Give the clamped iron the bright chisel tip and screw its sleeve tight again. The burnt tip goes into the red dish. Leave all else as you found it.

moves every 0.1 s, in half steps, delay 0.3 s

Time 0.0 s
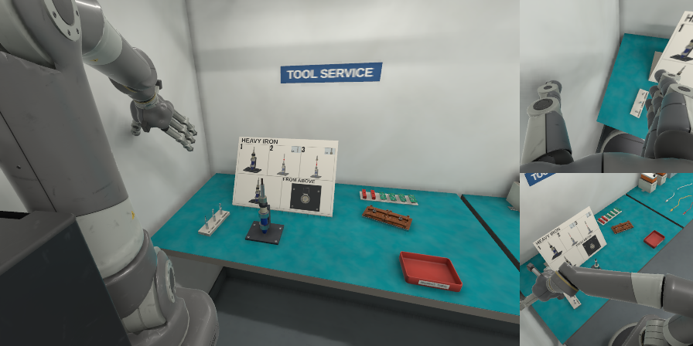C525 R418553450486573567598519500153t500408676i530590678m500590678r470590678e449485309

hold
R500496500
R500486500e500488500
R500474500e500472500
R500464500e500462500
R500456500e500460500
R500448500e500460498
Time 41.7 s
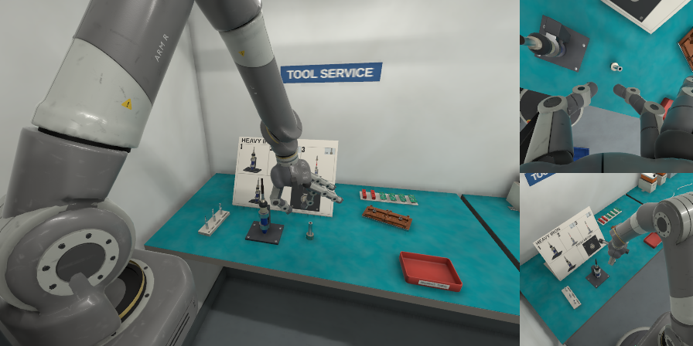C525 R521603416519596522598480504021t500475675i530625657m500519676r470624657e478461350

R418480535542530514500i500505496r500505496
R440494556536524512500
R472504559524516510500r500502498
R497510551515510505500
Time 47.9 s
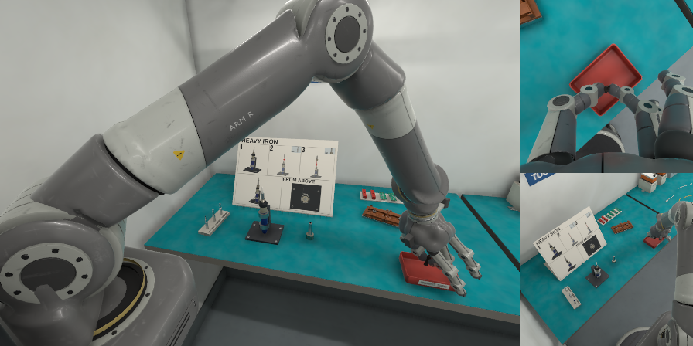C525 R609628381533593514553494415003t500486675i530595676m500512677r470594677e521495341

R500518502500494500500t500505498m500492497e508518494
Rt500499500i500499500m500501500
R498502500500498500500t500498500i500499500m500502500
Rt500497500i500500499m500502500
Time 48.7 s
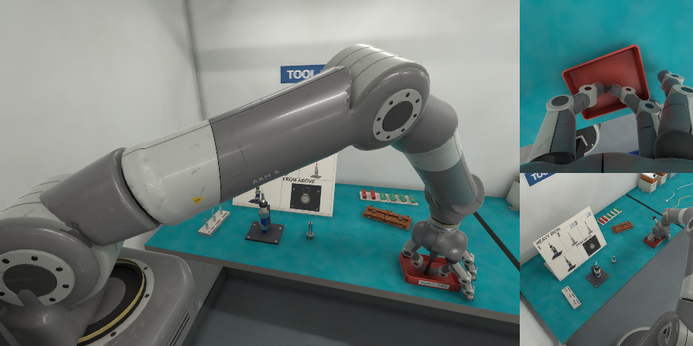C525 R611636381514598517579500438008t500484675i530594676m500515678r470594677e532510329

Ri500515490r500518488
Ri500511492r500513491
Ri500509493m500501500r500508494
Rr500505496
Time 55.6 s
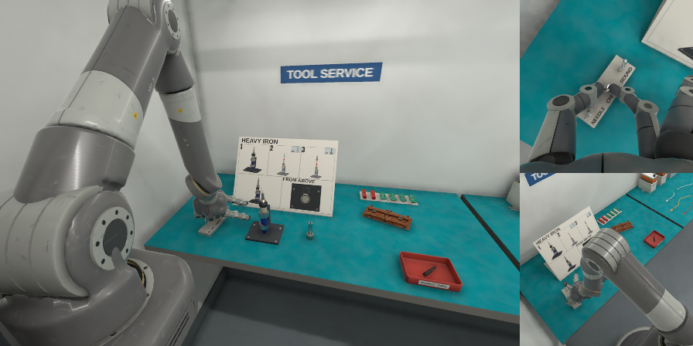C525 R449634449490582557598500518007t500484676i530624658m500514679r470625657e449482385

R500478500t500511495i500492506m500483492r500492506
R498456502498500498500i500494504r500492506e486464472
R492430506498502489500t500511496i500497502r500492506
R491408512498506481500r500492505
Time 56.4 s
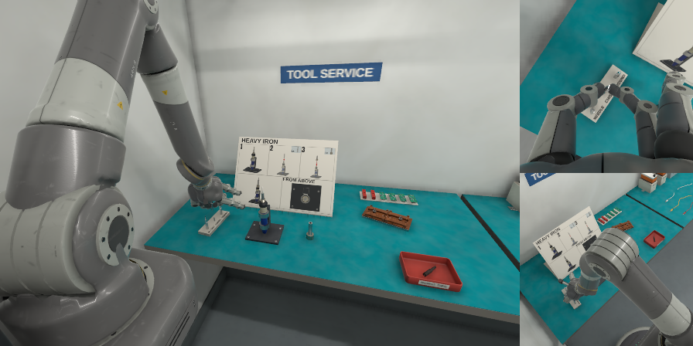C525 R448616451499583556598491515004t500486675i530606672m500512678r470608670e437467370

R575428459499518479500r500495503
R583444451502528490500
R592456445508546510500
R596468439513558525500
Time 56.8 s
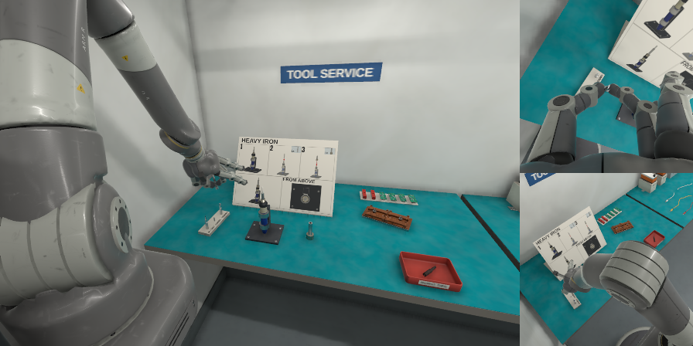C525 R456596448515582555596475510004t500486675i530603673m500512678r470601674e429458356

R589478440514552528500
R581486442511538523500
R568490445505522513500
R561492448
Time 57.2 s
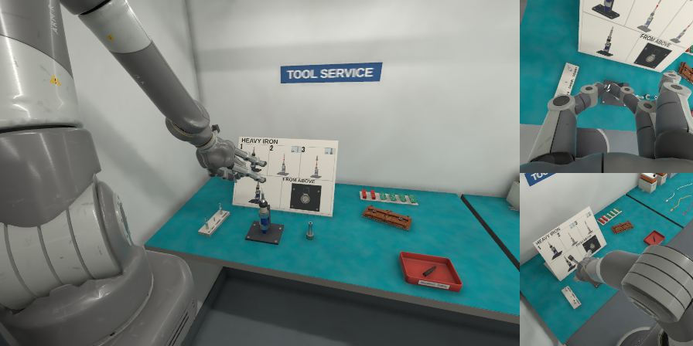C525 R476586436527581552596482478004t500486675i530602674m500512678r470598675e430452345

R537494465
hold
hold
R500502502
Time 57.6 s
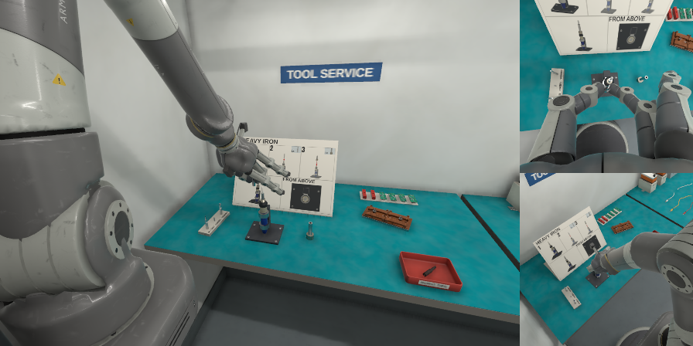C525 R491584424527582551591494460004t500486675i530602674m500512678r470598676e444448336

hold
R502500500
R507500516
R515502534
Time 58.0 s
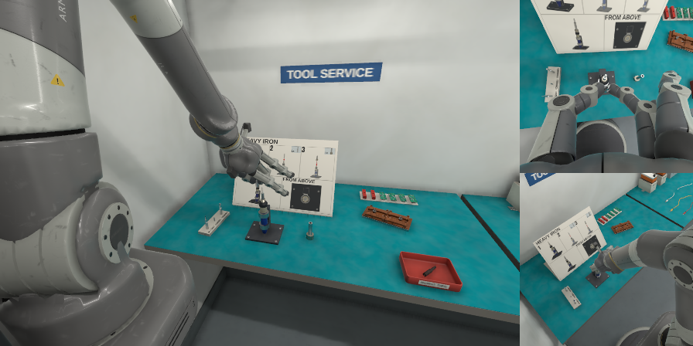C525 R493583422527582551592494460004t500486675i530602674m500512678r470598675e445448335

R518508539500498500500
R515514534
R508516518500498500500
R501516506
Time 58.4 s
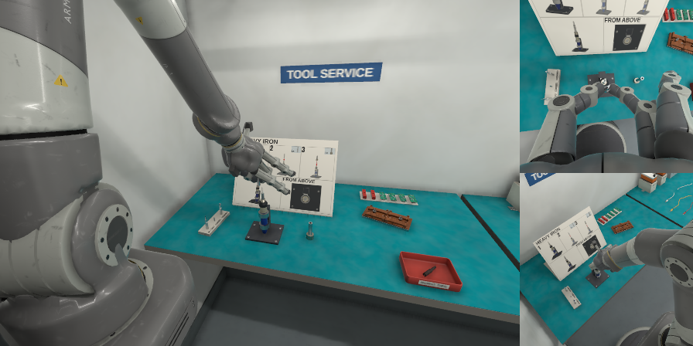C525 R495584427527582551592494460004t500486675i530602674m500512678r470598676e448450340

R500516500
R500516498
R500512498
hold
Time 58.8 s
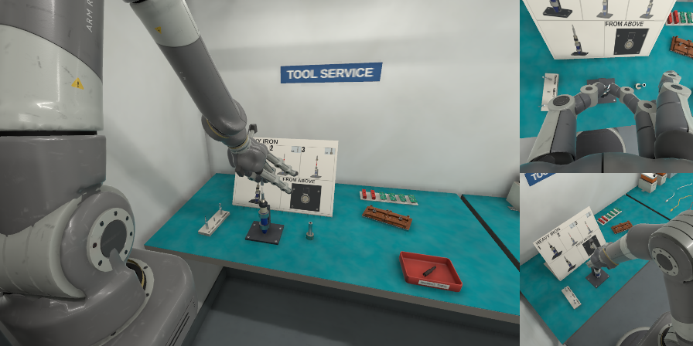C525 R496587431527582551592494462004t500486675i530602674m500512678r470598676e450451344

hold
R500508500
R500518500
R500522500
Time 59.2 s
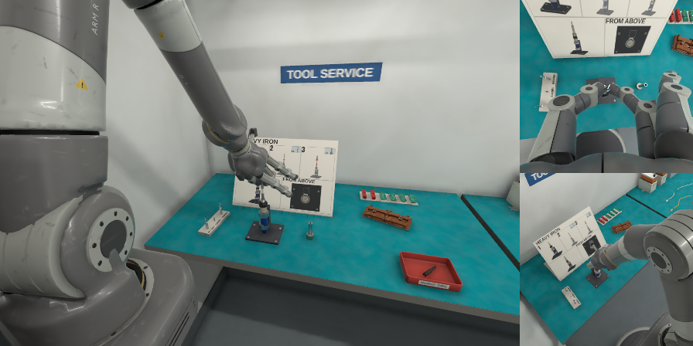C525 R496589430527582551592494462004t500486675i530602674m500512678r470598676e450452346

R500520500t500508497i500505497m500487495
R500512500t500503499i500502499m500495498
R500502500500498500500t500499500i500501500m500501500
Rt500498500i500499500m500502500
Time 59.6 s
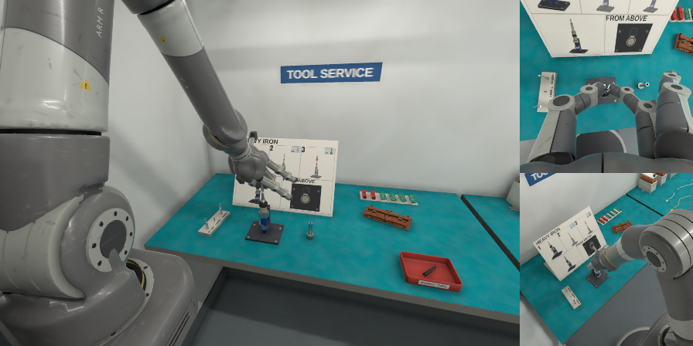C525 R496593431527582551592494462004t500486675i530602674m500512678r470598676e451453348

R500500500t500496500m500503500
Rt500496500i500498501m500504500
Rt500488500i500510494m500512500r500513492
Rt500485500i500516489m500514500r500519487
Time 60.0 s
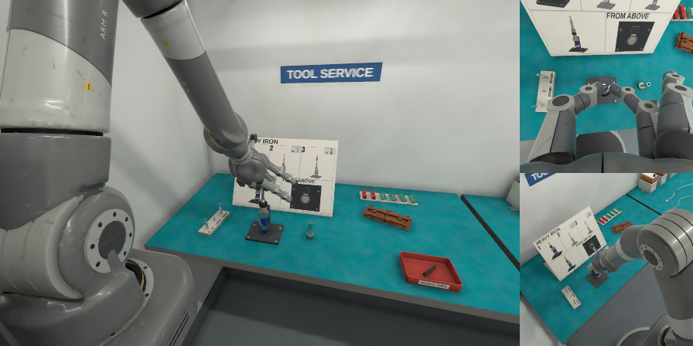C525 R496594430526582551592494462007t500484676i530602674m500515678r470598676e451454350

Ri500517488r500519487
Ri500513490r500515489
Ri500510492r500509493
R498500498r500506495
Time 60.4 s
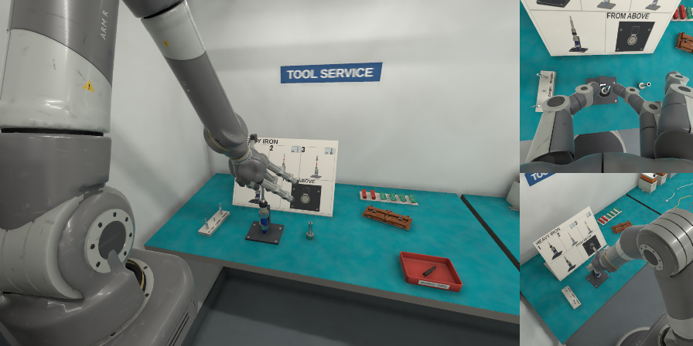C525 R496594430526582551592494462031t500472676i530612668m500526678r470611667e451454350

R495498487
R491494469498500500500i500502498r500502498
R493488447492500500500
R505484431483502502500
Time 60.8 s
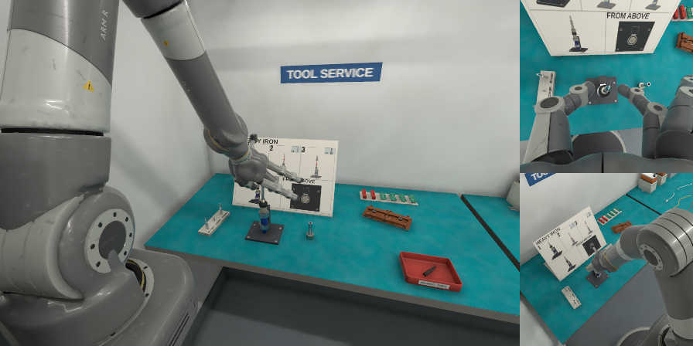C525 R496594430526582551592494462040t500467676i530623659m500530678r470622659e451454350

R542486433471504502500i500502498
R575494447464502498500
R588510475460490495500
R589524495461476493500i500503497
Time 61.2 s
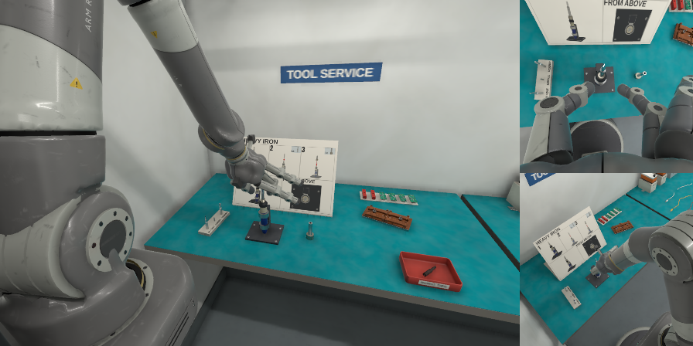C525 R495592420526585546592492462040t500467676i530623659m500530678r470624657e450450342

R580532508464468496500
R566534515471462502500
R557536519478460507500
R554538522479458510500
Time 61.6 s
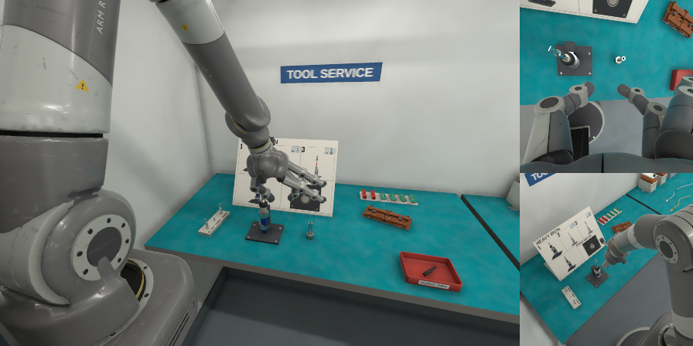C525 R513594412527593523594479474040t500467676i530623659m500530678r470624657e458453345

R555550531480452514500
R555562537483446521500
R547568535485462521500
R536564531488484518500
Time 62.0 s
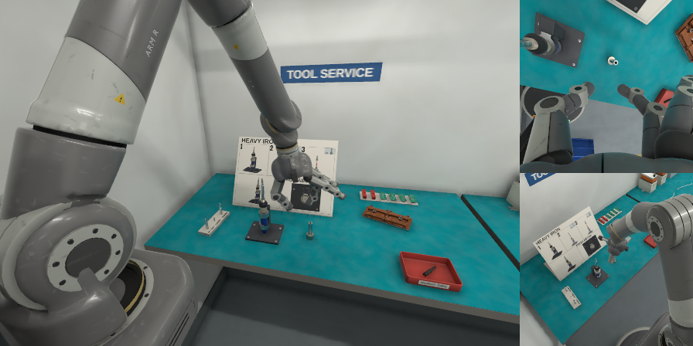C525 R528603417516598510598483513040t500467676i530622659m500530678r470624657e481466356

R516542520492496508500
hold
R500500498
hold
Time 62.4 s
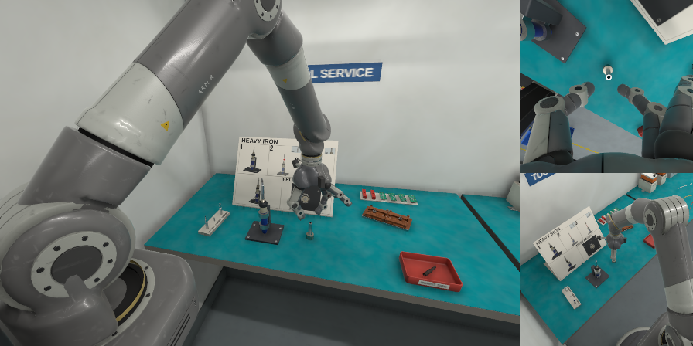C525 R536616424501600501593499536040t500467676i530622659m500530678r470624657e495480362

Rt500502500i500502498m500497500
R500522502t500504499m500494498r500499501
R500548500t500502500m500498500r500501500
R500570500t500505499m500493498r500499501
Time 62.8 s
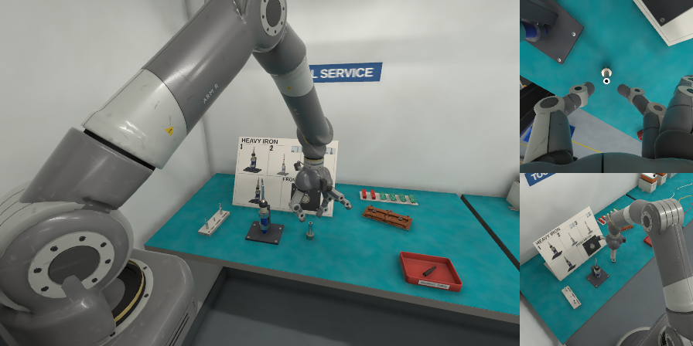C525 R537618424500600500593500536040t500467676i530622659m500530678r470624657e496482364

R502576500t500512497i500499500m500483495r500494505
R500564500t500501500i500503497m500498500r500499500
R498546500t500500501m500502502r500502499
R500524500t500501502m500502503
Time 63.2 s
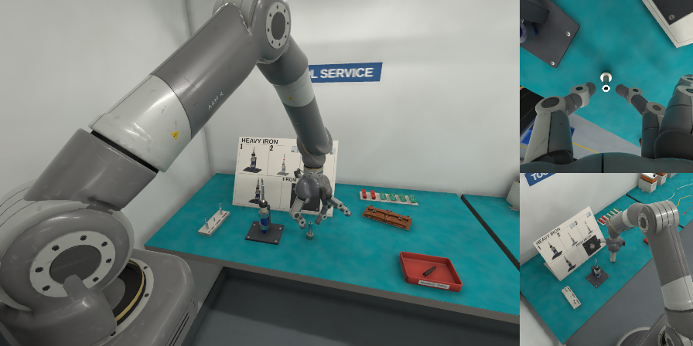C525 R537630424500600500593500536030t500471675i530621660m500524677r470624657e499491368

R500510498500498500500i500506495m500503501
Rt500504500
R500500500t500505500
Rt500504498i500502498m500493498r500499501
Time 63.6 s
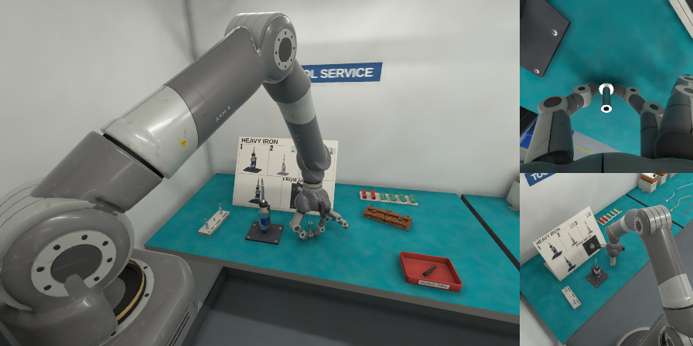C525 R537638424500600500593500536025t500473675i530620661m500522678r470625657e501495370

Rt500510496i500497502m500481494r500495505
Rt500517493i500494505m500471488r500493506
Rt500519492i500492507m500469486r500492507
R500498500500498500500t500520492i500493505r500491507
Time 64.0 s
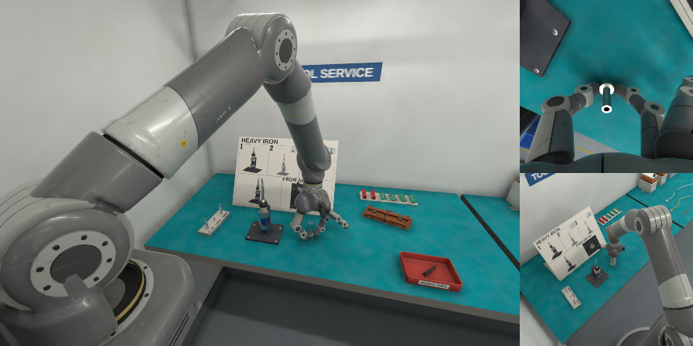C525 R537638424500600500593500537020t500478675i530623658m500521677r470625657e501495370

R500482500500490500500i500495504r500493505
R500460502500480500500i500495503r500494504
R494440507500452498500i500494504r500495503
R489426512497422497500r500495503
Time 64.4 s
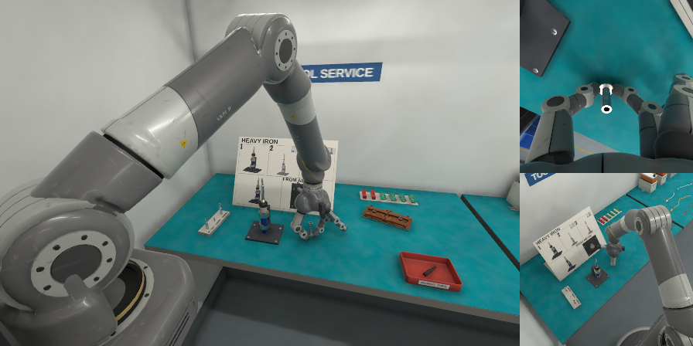C525 R537638424500600500592500539017t500478675i530612667m500518677r470614666e501494370

R486418517493406496500i500495503r500494503
R481418522491402494500r500494503
R476420525489400493500r500494503
R470422524488402497500i500498501r500494503
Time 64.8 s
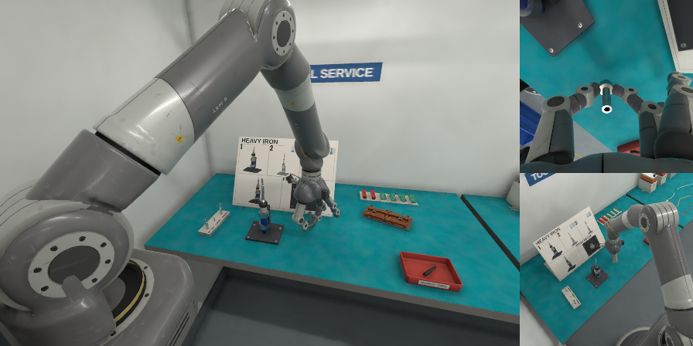C525 R536626426502600499573499568017t500478675i530607671m500518677r470608670e499487366

R465424521488404499500i500497501r500494503
R462426516489402502500
R457428511490402506500i500497501r500496501e495472468
R451432507494402509500i500496502r500497501
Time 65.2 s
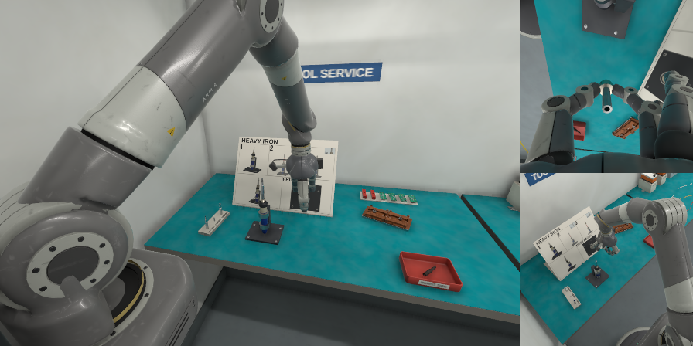C525 R530608431508600496505504600017t500478675i530603673m500518677r470600674e495479362

R444436504495402511500i500495502
R437442498497402512500
R431450495499402512500
R428458492502404511500
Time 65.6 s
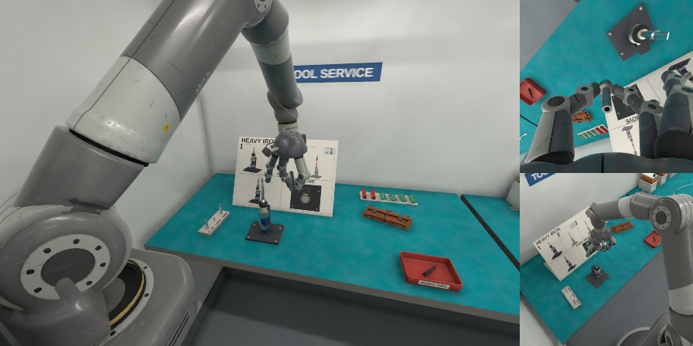C525 R521592433508600496435508575017t500478675i530599674m500518677r470595676e492472355

R430470492500412508500
R438482494499426504500e500490480
R462492498500456502500
R488498497500486502500
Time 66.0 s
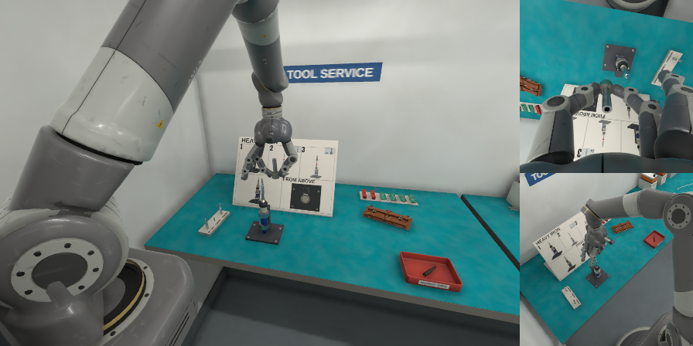C525 R504580432502600500400502501017t500478675i530595676m500518677r470594676e490465345

R498500498
hold
hold
hold
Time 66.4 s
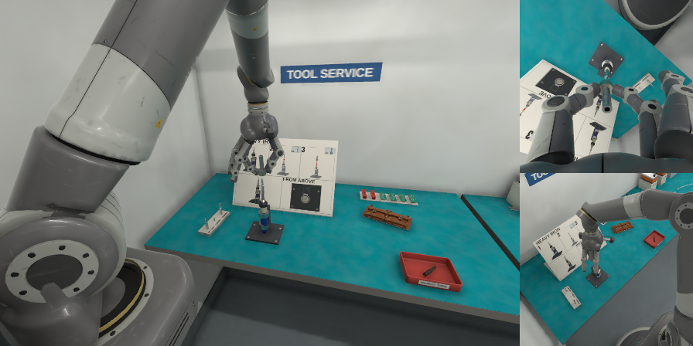C525 R497578432501600500404501473017t500478675i530595676m500518677r470594676e490464344

R500516502499498504500
R499534504499494506500
R499546504499486504500
R500546500500478502500
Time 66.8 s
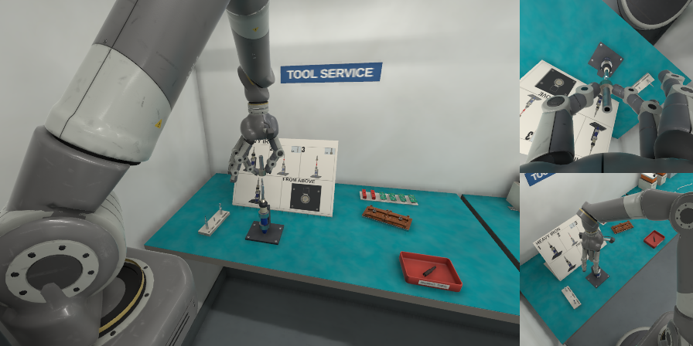C525 R497578431500600500404500474017t500478675i530595676m500518677r470594676e490464344

R500540498500466500500
R500534500500458498500
R500530500502450500500
R500526500502446500500
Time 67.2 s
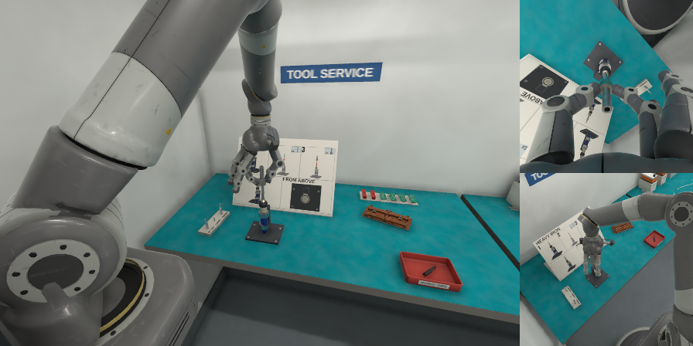C525 R497588432497600498408497461017t500478675i530595676m500518677r470594676e495469347

R500522500500440500500
R498518500500438500500
R498518500500460500500
R500516500
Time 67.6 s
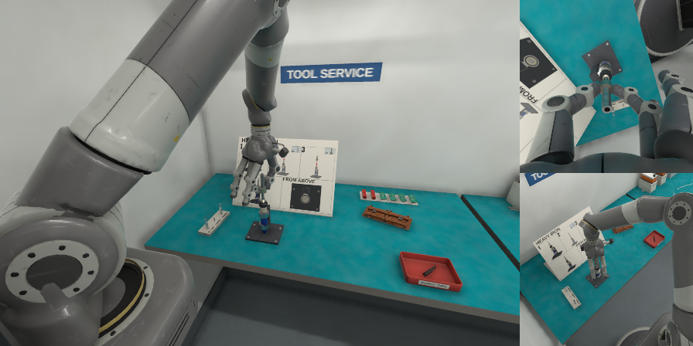C525 R497595432498600498431497428017t500479675i530595676m500518677r470594676e499473349

R500510500502500498500
R498502500505500497500
hold
hold
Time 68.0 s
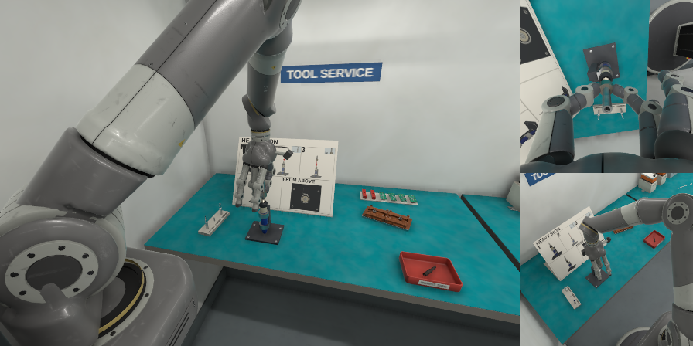C525 R497599432499600498450497413017t500479675i530595676m500518677r470594676e502477350

hold
R500508500
R500514500
R500518500
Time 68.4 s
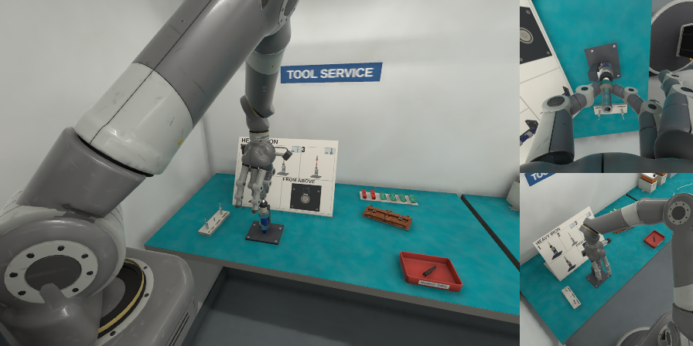C525 R497599432500600500450500413017t500479675i530595676m500518677r470594676e501476349

R500516500502508500500
R500508498502544500500
R502502498500582500500e486492507
R500500500500598500500
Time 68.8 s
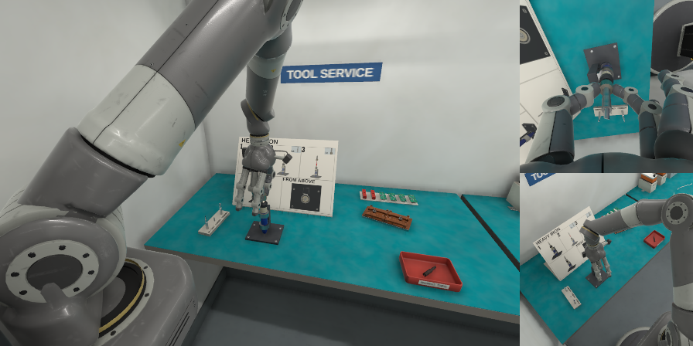C525 R497602432500600500450500414017t500479675i530595676m500519677r470594676e502477350

R500500500500602500500
R500500498500602500500
R500500500500602500500
R498500498498604500500
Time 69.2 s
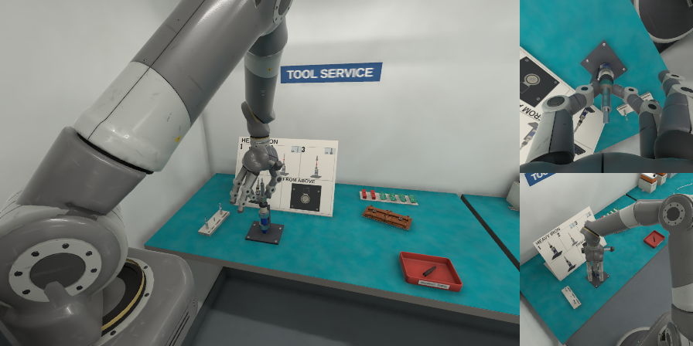C525 R497603432500600500405500468017t500479675i530595676m500518677r470594676e498474352

R498500498498606500500e473490512
R498500498500608500500
R498500498500606500500
R498500500500606500500
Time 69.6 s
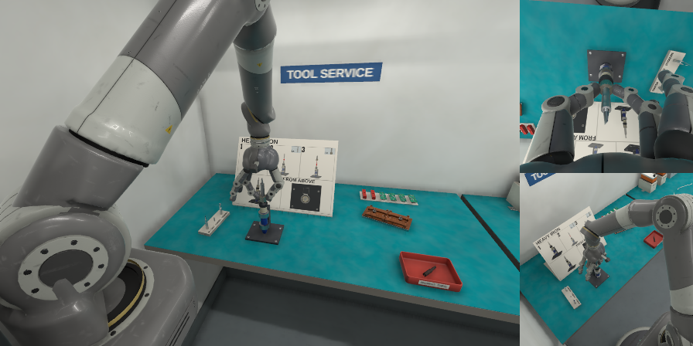C525 R497603432500600500407500536017t500478675i530595676m500518677r470594676e493472354

R498500500500606500500
R496500499500606500500
R496500499498606500500
R496500499498608500500
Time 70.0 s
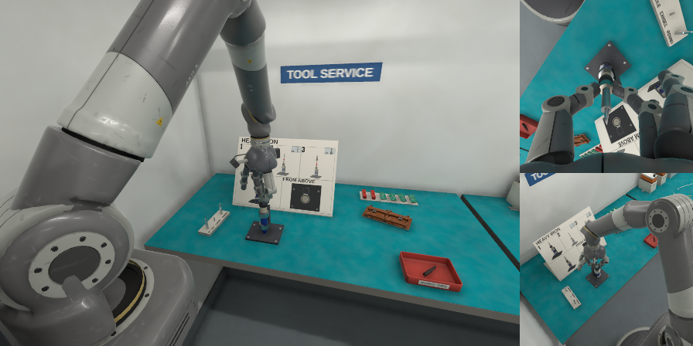C525 R497603432500600501474499597017t500479675i530595676m500518677r470594676e484469358

R496500499500608500500e475494511
R496500499500606500500
R496500501500606500500
R496500501500606500500
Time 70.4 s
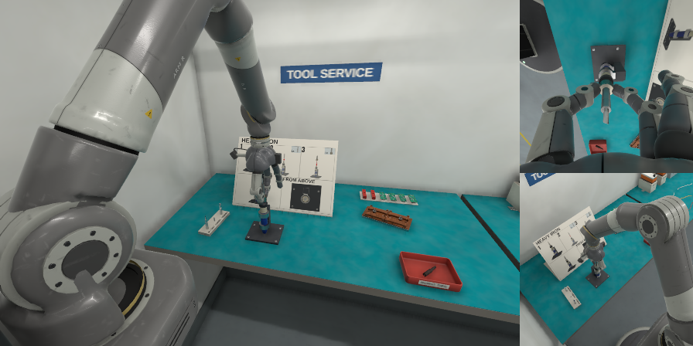C525 R497603432500600500545500589017t500479675i530595676m500518677r470594676e479468360

R496500501500606500500
R498500502500606500500
R498500502500608500500
R498500502500608500500
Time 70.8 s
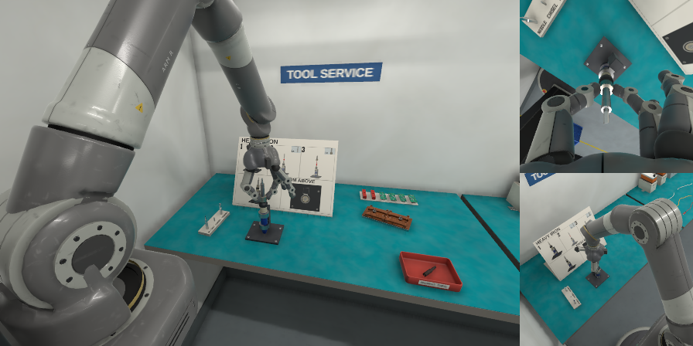C525 R497603431500600500596500528017t500479675i530595676m500519677r470594676e472467363

R498500502500606500500
R498500502500606500500e473502512
R500500502500606500500
R500500502500606500500
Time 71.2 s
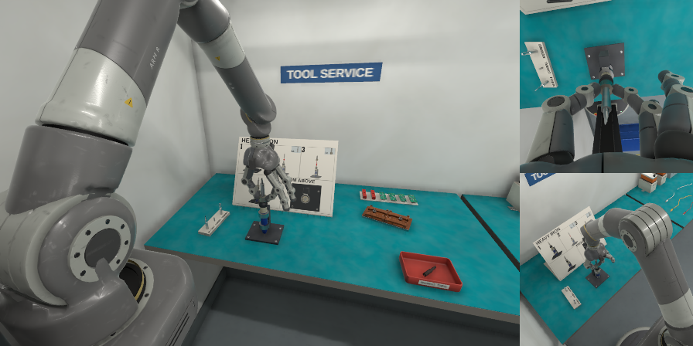C525 R497603431500600500585500447017t500479675i530595676m500519677r470594676e465467366

R500500502500606498500
R500500502500608498500
R500500500500608500500
R500500500500606500500
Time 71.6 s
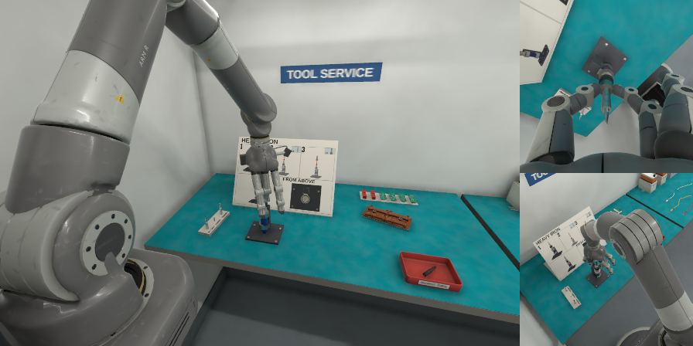C525 R497603432500600500509500400017t500479675i530595676m500519677r470594676e456468370

R500500500500604500500t500517493i500499500m500472488e466510515
R500500500500574500500t500508497m500487495
R500500500500534500500t500499500i500501500m500501500
Rt500498500i500501500m500502500e487504503
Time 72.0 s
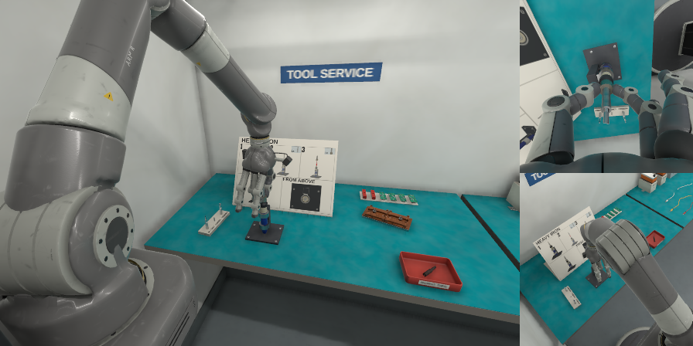C525 R497603432500600500441500420017t500479675i530595676m500519677r470594676e449470373

Rt500497500m500502500
Rt500497500m500503500
Rt500495500i500511494m500505500r500511494
Ri500519490r500517491
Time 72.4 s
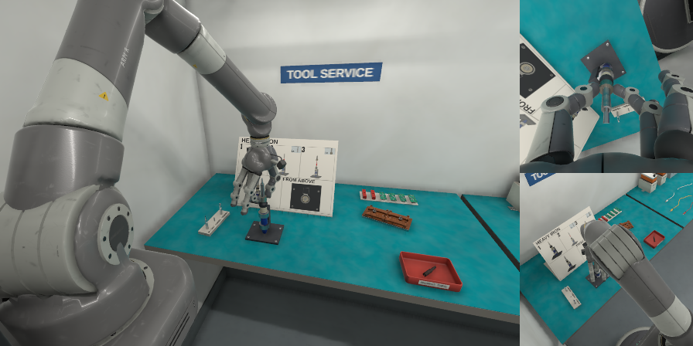C525 R497603432500600500422500437021t500476675i530596676m500521677r470594676e445471375

R500500500500496500500i500520488r500517491
R500500500500462500500i500516489m500502501r500516490
R500500498500420500500i500506495r500514490
R502500498500398500500i500506495r500511491
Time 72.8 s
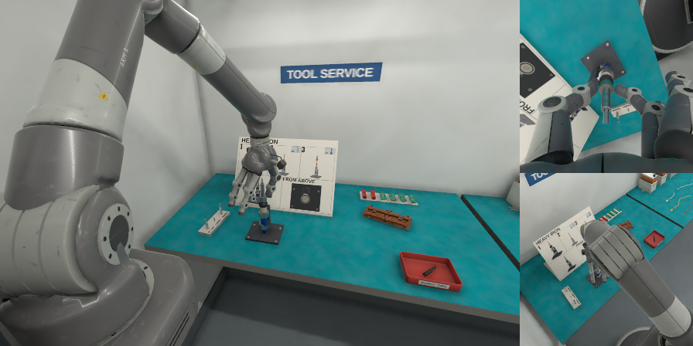C525 R497603432500600500423500436030t500472675i530610669m500525677r470606670e445471375

R500500500500392500500i500505496r500507494
R500500502500394500500
R500500500500394500500i500505496r500505496
R500500500500394500500i500505496e541490481
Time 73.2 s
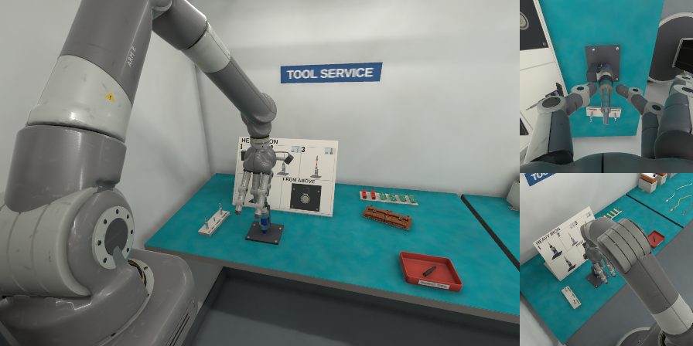C525 R497603432500600500484500401033t500471675i530617664m500527678r470621660e452469372

R500500500500394500500i500504496r500502498
R502500500500394502500
R500500500500394502500i500504497
R500500500502394500500i500505496
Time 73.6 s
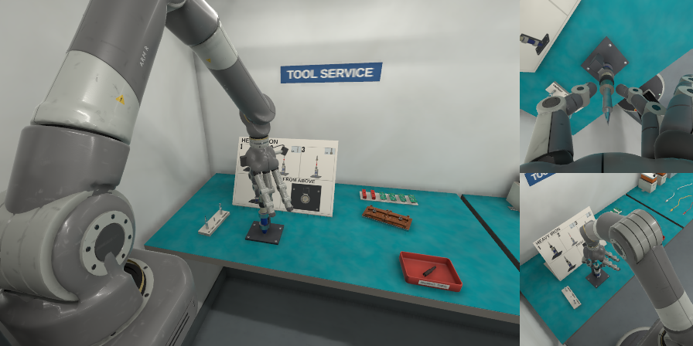C525 R497603432501600500554499416033t500471675i530622660m500527678r470625657e458468369

R500500498502394500500i500504496
R500500498500394502500i500501499
R500500500498394502500
R500500500500394500500i500503497
